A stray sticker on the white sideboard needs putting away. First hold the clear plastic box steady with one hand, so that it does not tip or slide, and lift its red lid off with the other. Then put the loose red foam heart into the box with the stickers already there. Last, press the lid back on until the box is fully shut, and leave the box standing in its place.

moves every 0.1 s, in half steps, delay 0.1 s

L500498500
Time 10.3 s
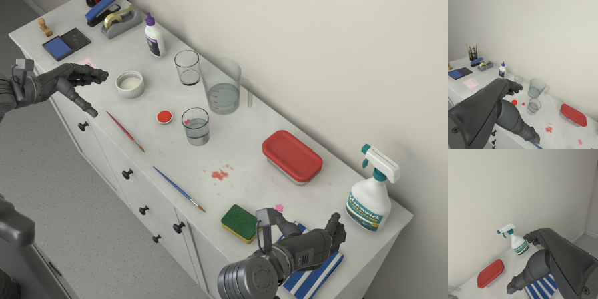C554 R533695354501556583599509493096t515488623i521606624m504606625r487607622l472604602e530704251 L420689432576565499499499400096t515512623i521394624m504394625r487393622l472396602e333719414

R500504500 L500502500
R502514501e502516501 L503514499e504518502
R503530499e504532502 L503530499e507534504
R503544499e504546505 L502542501e511548506
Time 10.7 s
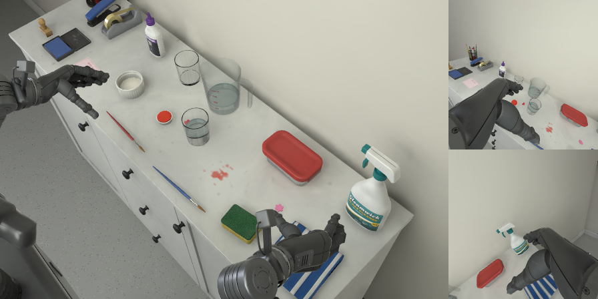C554 R533699354501556583599509493096t515488623i521606624m504606625r487607622l472604602e530707251 L420693432576565499499499400096t515512623i521394624m504394625r487393622l472396602e334723414

R502550501e504550502 L502550501e512556504
R502556501e504552502 L502556501499500502500e511562501
R502550501499500502500e505550503 L502550501e510554503
R503542499e507544504 L502540501e509546505
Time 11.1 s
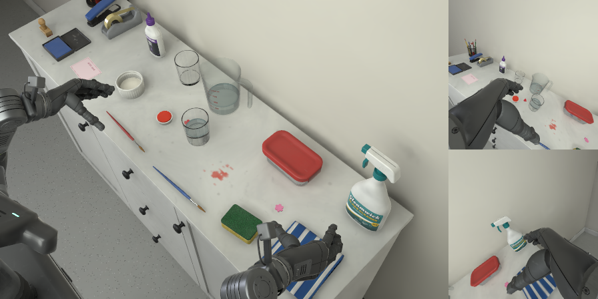C554 R533709354501556583599509493096t515488623i521606624m504606625r487607622l472604602e531716251 L420703432576565498499499400096t515512623i521394624m504394625r487393622l472396602e336733414

R501538498e507542504 L503538499e506544505
R500540500e507542504 L503540499e506546505
R502540501e509542505 L500538500e506544505
R502540501e509544505 L500538500e508546506
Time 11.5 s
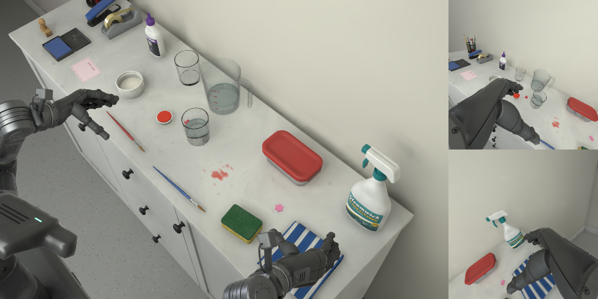C554 R533719354501556583599509493096t515488623i521606624m504606625r487607622l472604602e533727252 L420713432576565498499499400096t515512623i521394624m504394625r487393622l472396602e338745416

R501536498e510542507 L500536500e507542508
R499536497e510542507 L502538501e509542509
R499536497e512542508 L504544505499500502500e508542511
R498528499e513542514 L506542505496500503500e506534514
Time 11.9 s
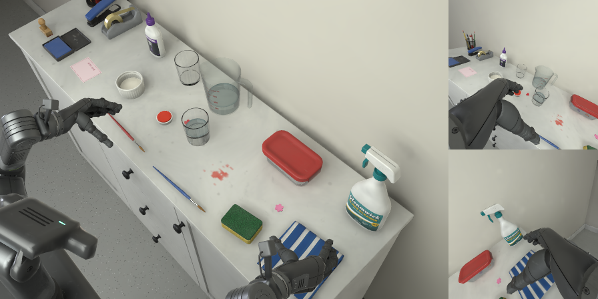C554 R533726354501556583599509492096t515488623i521606624m504606625r487607622l472604602e534734253 L420720433576565498499499400096t515512623i521394624m504394625r487393622l472396602e339752417

R498512499501500498500e511526513 L506526505e502518513
R498500499
R499496497
hold
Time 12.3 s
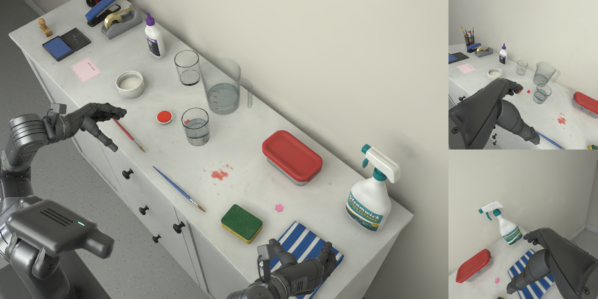C554 R533729354502556583599508492096t515488623i521606624m504606625r487607622l472604602e537740255 L421725434575566497499497400096t515512623i521394624m504394625r487393622l472396602e340757419

hold
hold
Rm500499500
Ri498500500m500488501r500494501l500499500
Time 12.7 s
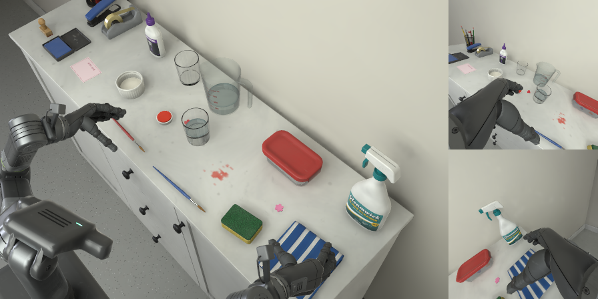C554 R533729354501556583599508493096t515488623i521606624m504606625r487607622l472604602e536740255 L421725434575566497499497400096t515512623i521394624m504394625r487393622l472396602e340757419

Ri496500500m500457488r500467498l502482507
Ri495500500m502442464r502438474l505451500
Rm502455454r502444453l507437475
Ri498500500m502479464r503468451l505454452
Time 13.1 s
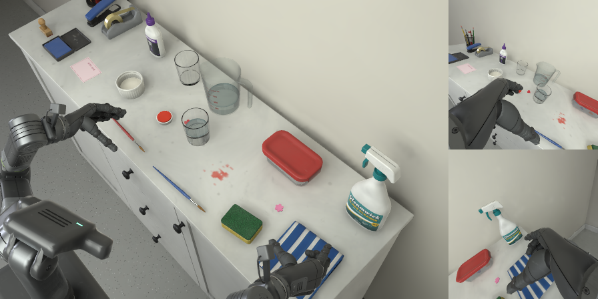C554 R533729354501556583599509492077t515488623i517605624m504554603r487557610l474570608e536740255 L421725434575566497499497400096t515512623i521394624m504394625r487393622l472396602e340757419

Rr502492471l503482460
Rm500498493r500499490l500500479
Rm500499496l501500496
Rr500501496l501501497 Lt500501500i500499500
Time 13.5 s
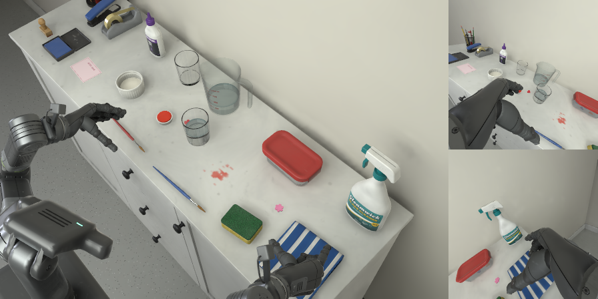C554 R533729354501556583599509492072t515488623i516605624m506544577r490540570l478538562e536740255 L421725434575566497499497400096t515512623i521394624m504394625r487393622l472396602e340757419

Rr500500498 Lt500506498i500493497m500496498r500499499
Rr500500498 Lt500514493i500484491m500489494r500492496l500496497
Rr500500498 Lt502520487i500478485m500481487r500484490l499489492
Lt502519486m500481486r500482487l499485488
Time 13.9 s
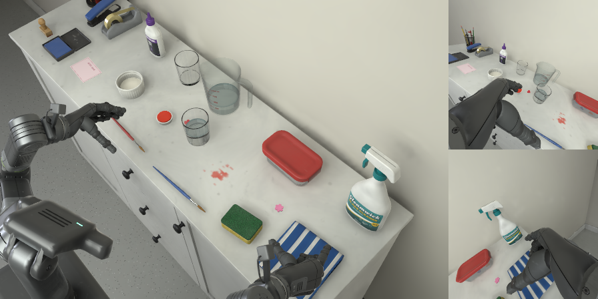C554 R533729354501556583599509493071t515488623i516605624m506543575r490540568l479539560e536740255 L421725434575566497499497400096t515521619i521386621m504387622r487389619l472395602e340757419

Rr500500499 Lt499511490i500489489r500488490l498484486
Lt499504495m500493494r500493494
Lt499501497r500494495
Lt500501499l499496495
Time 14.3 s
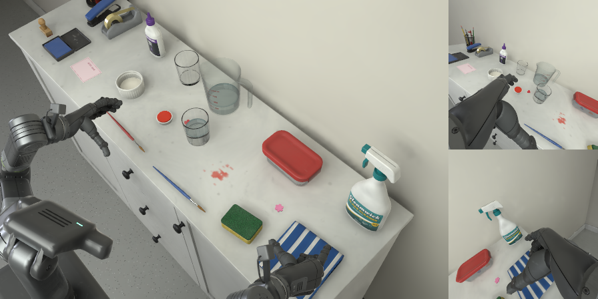C554 R533729354501556583599509493071t515488623i516605624m506543575r490540566l479539560e536740255 L421725434575566497499497400096t516536607i521371607m504370609r487372607l470378588e340757419

R501500503500498500500 L508500497502502501500t500496504i500506505m500506505r500505505l502505506
R503502511500496500500 L522502498501506503500t500489510i500512510m500512510r500511510l502511510
R507508522500492500500 L544504498502510505500t500489509i500513510m500512510r500512510l502512511
R508510531499488497500 L570508500504514509500t500490507i500513509m500512509r500513508l500505504
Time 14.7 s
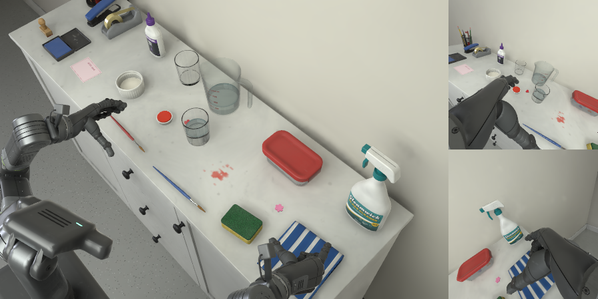C554 R533730357499556583600509496071t515488623i516605624m506543575r490540566l479539560e536740256 L426726433574568495495498400096t515528614i521380616m504380617r487380614l473389598e339753420

R510512532499488497500 L577510499506514510500t500493504i500507504m500506504r500507504l499502501
R509508527501490498500 L559508499503510506500i500506503m500506503r500505503e469398508
R507506522500492500500 L542504497503508504500t500496502m500503502e478410502
R503504520500492500500 L535504498503506504500t500497502i500499500m500501500e497446510
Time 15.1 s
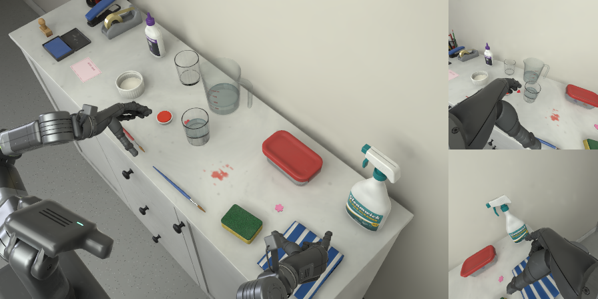C554 R535732362494556582600507503071t515488623i516605624m506543575r490540566l479539560e536742258 L438728433569572491487500401096t515521619i521388620m504387621r487387618l472394601e335737423

R503506520501492498500 L534502500504506502500t500496501i500506503m500504502e526492520
R505508521499494497500 L538504500503508504500t500505497i500499500m500501500e550522530
R510510532499490497500 L556508500503512506500t500498500i500501500m500499500e584546542
R515516549499482497500 L583512500504516509500t500499501i500498499m500499500l500498498e624556548
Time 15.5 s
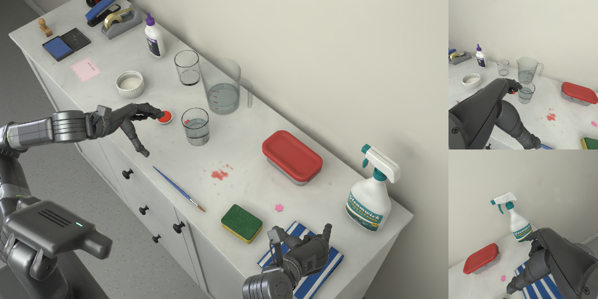C554 R536734368489557581599506510071t515488623i516605624m506543575r490540566l479539560e537744261 L447730434566575488480502402096t515520618i521390621m504389622r487388619l472394601e345735429

R518520561499478497500 L603514497505518512500t501497502
R518520566497476496500 L608514495507520513500t500499500
R516520565497476496500 L606514496509520514500
R515518562499476497500 L603514497507520513500t499500500l499498498
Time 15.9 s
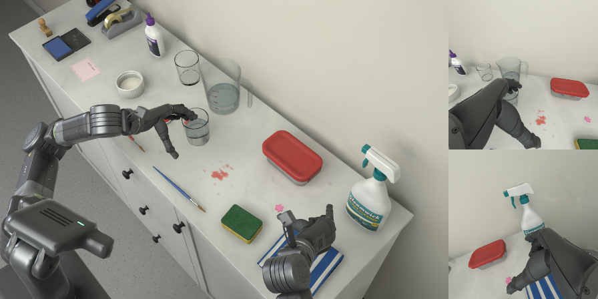C554 R539739382476559577596504526071t515488623i516605624m506543575r490540566l479539560e537747269 L470734433556581483466503406096t516517620i521389621m504389623r487388619l473395602e373743436

R515518562499478497500 L603514497508520511500
R516518565499478497500 L605516498508520511500
R513520566499478497500 L605516498508520511500
R515520566500476496500 L605516498505520512500
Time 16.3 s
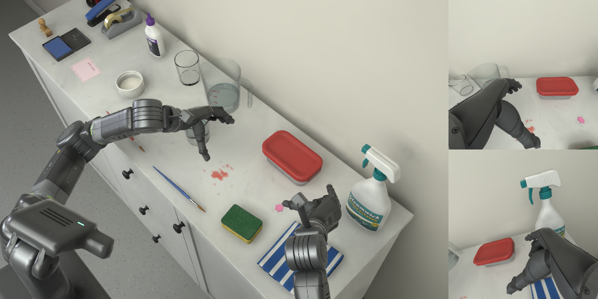C554 R542743396465560571591503542071t515488623i516605624m506543575r490540566l479539560e537748279 L492738433545587479452504413096t515517620i521389621m504389623r487388619l473396602e395743436

R516520565498476495500 L603514497506520510500
R516518565497478496500 L605514498506520510500
R514518564499478497500 L604516500508518511500
R513518561500478496500 L604516500508518511500
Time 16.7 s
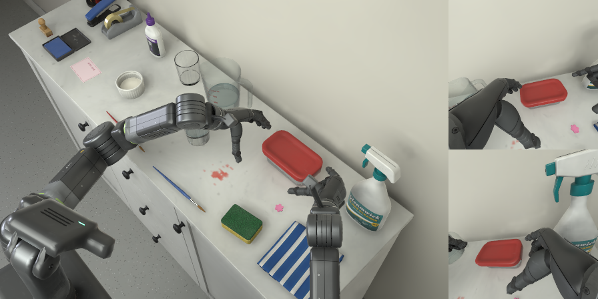C554 R545748410454562563582502558071t515488623i516605624m506543575r490540566l479539560e536747292 L514741432533592477439502421096t515517620i521389621m504389623r487388619l473396602e415738431

R511516553499482497500 L599514500506518510500
R508512545499484497500 L592512501504518509500
R505508534499488497500 L572510499503514506500
R503504524499492497500 L552508500503510504500
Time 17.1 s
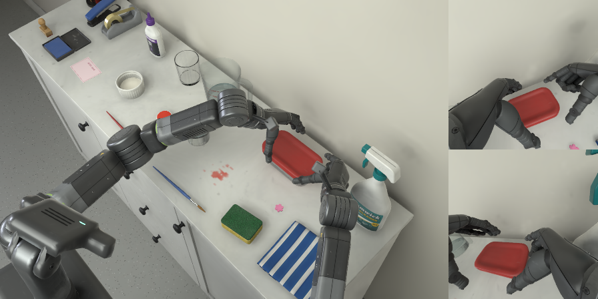C554 R547752420448564557574501567071t515488623i516605624m506543575r490540566l479539560e533745303 L533745432522595477429500430096t515517620i521389621m504389623r487388619l473396602e432731422

R502502514 L529504501502504501500
hold
R497498501501500498500
hold
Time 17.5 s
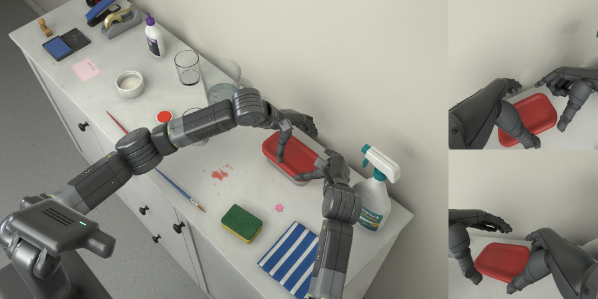C554 R548752422447564556573500569071t515488623i516605624m506543575r490540566l479539560e532745306 L537745432521595478427500431096t515517620i521389621m504389623r487388619l473396602e436730419

hold
L497498501500500500500
hold
R496496498
R496494498
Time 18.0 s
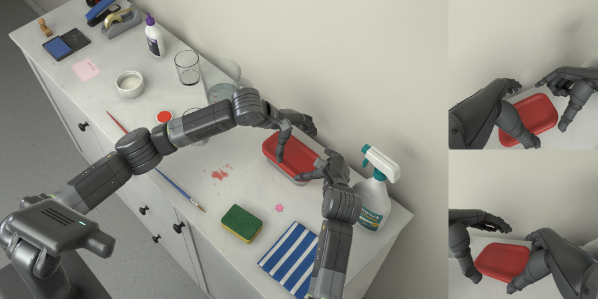C554 R548752422447564556573500569071t515488623i516605624m506543575r490540566l479539560e532745306 L537746433521595478427500431096t515517620i521389621m504389623r487388619l473395602e436730419

hold
hold
R498500499 L498500499
R498514499503500504500 L500510496504502502500
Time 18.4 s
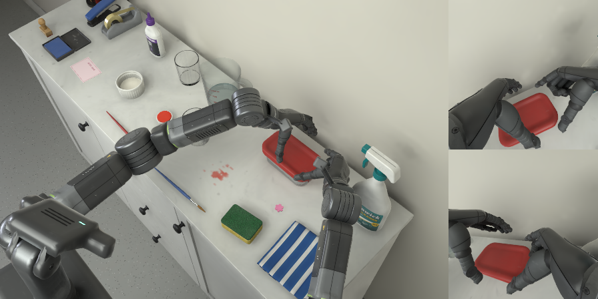C554 R548752422447564556573500569071t515488623i516605624m506543575r490540566l479539560e532745305 L537746433521595478427500431096t515517620i521389621m504389623r487388619l473395602e436730419

R496532498505500507500 L505520491506502505500
R497552496511500510500 L509532487509502509500e514498487
R499562497512500511500 L509538487511502510500
R494560503511500510500 L506540489508502506500
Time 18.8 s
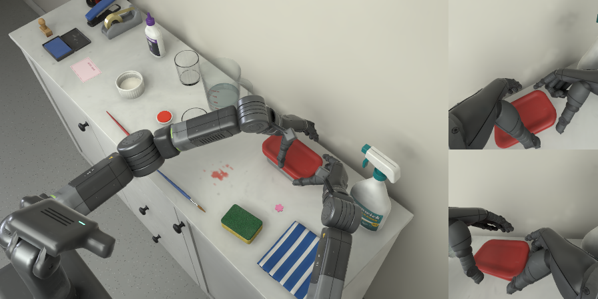C554 R548762422443557559573501569071t515488623i516605624m506543575r490540566l479539560e530752304 L539752431515597483426499432096t515517620i521389621m504389623r487388619l473395602e438730417

R486544511508500506500 L501536494
R481524515505500503500 L498530499
R481510515 L496524500
R488502510 L496514500
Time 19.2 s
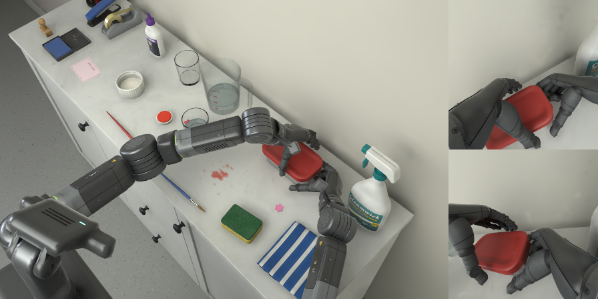C554 R545769424441553562573500569071t515488623i516605624m506543575r490540566l479539560e528757304 L540759430514598484426499433096t515517620i521389621m504389623r487388619l473395602e438733416

R494500503 L497502501502500501500
L498498499
Rt500503501i500498501 Lt500497501i500502501m500503501r500503502l499503502
Rt500505501i500496501 Lt500495503i500504503m500505503r500505503l499505503
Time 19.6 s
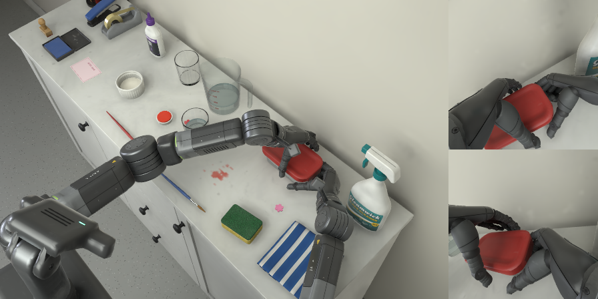C554 R544769425441553562573500569071t515488623i516605624m506543575r490540566l479539560e528757305 L539760430513598485426500433096t515517621i521390621m504389623r487388619l473395602e438734416

Lm500505502r500506503
Rt500504501i500495501 Lt500496502i500505502m500505501r500506501l500499500
Rt500506500i500493500 Lt500495502i500505502m500505500r500506500
Lt500499500i500501500m500506500l500499499
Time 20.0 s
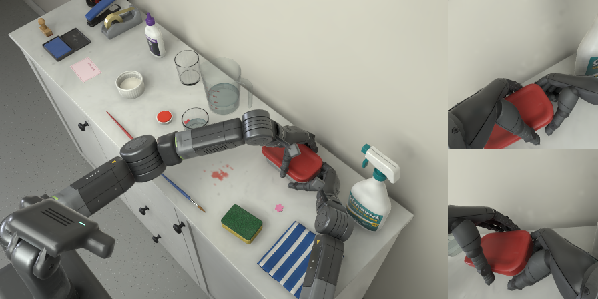C554 R544769425441553561573500569061t515494625i516598625m506543575r490540566l479539560e528757305 L539760430513598485426500433096t515513623i521394624m504396625r488396622l472398603e438734416

Ri500495500 Li500498499m500506500r500505500
Rt499504500i499494500 Lm500506501r500506500
Rt499506500i499493500 Lt500499500m500506500
Rt500506500 Lt500492502i500502500m500501500l500502501
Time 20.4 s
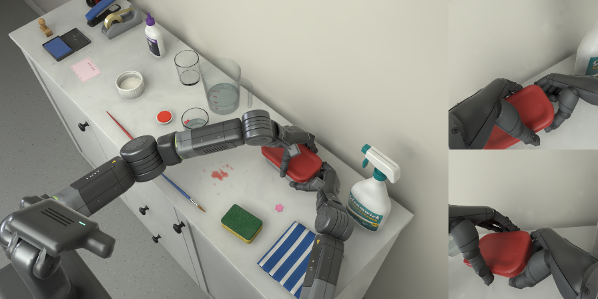C554 R544769425441553561573500569052t515499624i515590625m506543575r490540566l479539560e528757305 L540760430513598485426500433096t515514622i521394624m504402625r488402621l473400605e438734416

Rt500501500i500494500 Lt500474505i500510503m500504500r500503500
Rt500502500i500498500 Lt500457503i500519504m500509500r500505501l500503501
Rt501519501i501482500m500500498r500500498l500500498 Lt501445499i499525504m500514500r500507501l499503501
Rt502537497i503466495m500500497r500500497 Lt501446499r500508501
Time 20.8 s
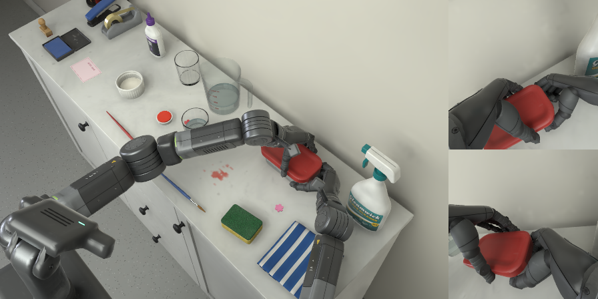C554 R544769425442553561573500569049t514501624i515587625m506543574r490540566l479539559e528757305 L539760430514598485426500433096t516510623i521397625m504402625r487403622l473403606e438734416

Rt504549492i505455489m500500497l500500497 Lr501507501l499501501
Rm501500497r500500497 Lt500447499
Rt504547491i505455488m501500497r500500497l501501497 Lt499447499l500499500
Ri503454488m500500497r500500497 Lr501506500l500501500
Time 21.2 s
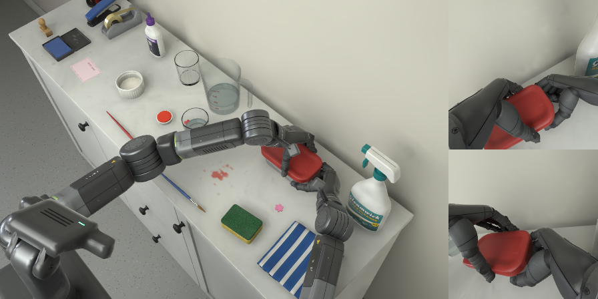C554 R544770425441553561573501569047t515503625i518587626m507543570r490540562l479539556e528757305 L540760430514598485426500433096t516511623i521397625m503403625r487403622l472403606e438734417

Rm500500497r500500497l501501498 Lt498447499l500502501
R496496500m500500497r500500497l500500498 Ll500501500
R499504497 L496500498l500494497
R499510497m500500497r500501497l500500498 L496498498l500503501
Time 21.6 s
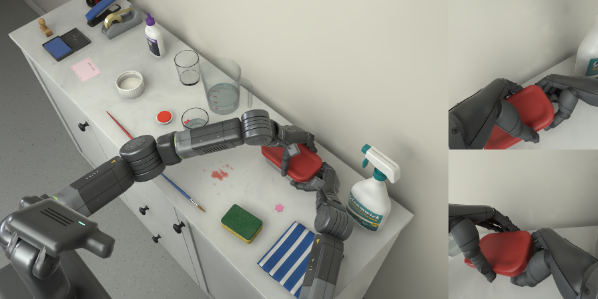C554 R544769425441553561572500569046t514504625i513587625m507543567r490540559l479540554e528757306 L540760430514598485426501433096t515510623i521397625m503402626r487403622l472402606e438734417

R499514497 L496496498
R499516497 L498492499m501514499r501508501l500501501
R499518497m500501498r499501499l500501499 L498486499m501515499l500494497
R498520499 L496480500
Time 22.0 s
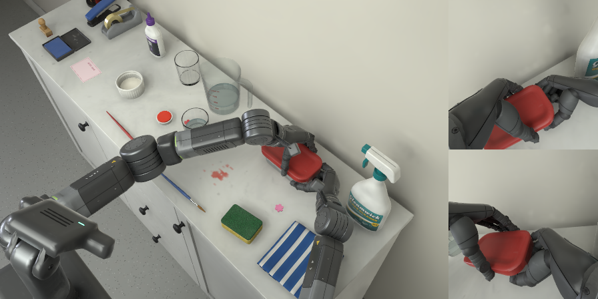C554 R544770425442552562572499569047t516503625i514587625m506544564r490541557l479541552e527758305 L540759430513598485426500433096t514510623i521397625m504402626r487402622l472400605e438734416

R498520499 L496474500r501507501l500499499
R499520497t500547490m500501499r500502499l500501499 L498468499
L498462499t501449499l499500500
L498476499l499496498
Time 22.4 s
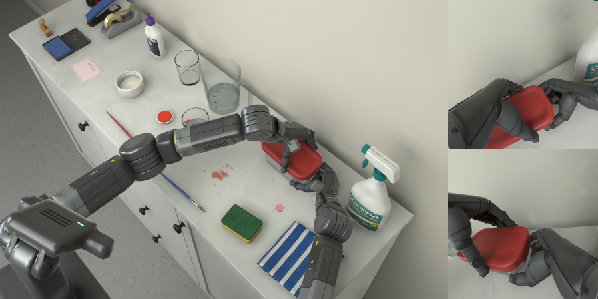C554 R544770425442552562572498569047t517503625i514587625m506545563r490542556l478542551e527758305 L539755430514598485426500433095t514510623i521397625m504402626r487402622l473399604e439732416

L500484500
hold
Rt499546491 Ll500501500
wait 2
Lt502449499l500498499
